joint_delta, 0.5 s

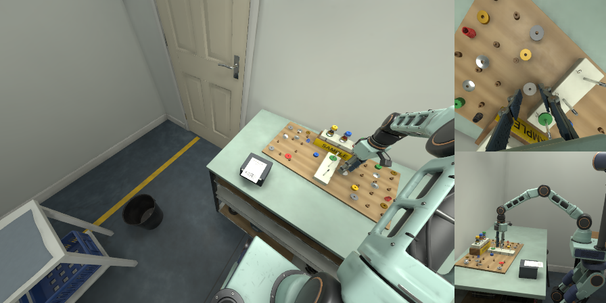R joints 9 54 8 71 -8 55 -50, 643 -45 46, -1 0 -100, -77 64 1, 44. Torso joints 332. Base. Camera -20 181 672, 50 38 -78, 61 -80 0

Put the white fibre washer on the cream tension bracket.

R497512498498498491503500
